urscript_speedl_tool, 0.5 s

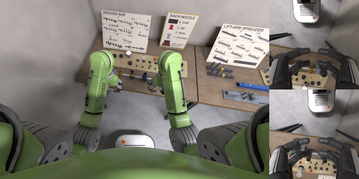R 139 606 312, 0 100 1, -100 0 1, 18, tips 18 -17 131, 18 17 131, -18 17 131, -18 -17 131. L -130 604 312, 0 100 1, -100 0 1, 18, tips 18 17 131, 18 -17 131, -18 -17 131, -18 17 131. Base. Head 0 63. Camera 805, 0 89 46, 100 0 0

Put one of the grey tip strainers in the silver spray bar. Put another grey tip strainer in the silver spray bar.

speedl(in_tool([-0.005, -0.001, 0.001, 0.00, 0.00, 0.00]), a=5) # right
rq_move(218) # right
set_thumb([0.000, 0.000, 0.000]) # right
set_index([0.000, 0.000, 0.000]) # right
set_middle([0.000, 0.000, 0.000]) # right
set_ring([0.000, 0.000, 0.000]) # right
speedl(in_tool([-0.005, 0.000, 0.002, 0.00, 0.00, 0.00]), a=5) # left
rq_move(219) # left
set_thumb([0.000, 0.000, 0.000]) # left
set_index([0.000, 0.000, 0.000]) # left
set_middle([0.000, 0.000, 0.000]) # left
set_ring([0.000, 0.000, 0.000]) # left
set_base([0.180, -0.027, -0.116])
set_head([0.00, 0.00])
